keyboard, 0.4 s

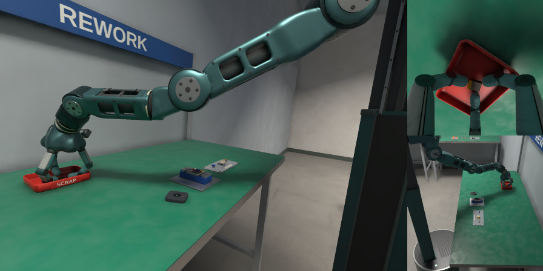R -385 230 519, -15 99 2, 83 14 -54, 31, tips 0 -24 136, 20 12 136, -21 12 137. Base. Camera 1036, 1 15 99, 100 -7 0

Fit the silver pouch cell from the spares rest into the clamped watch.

> r29
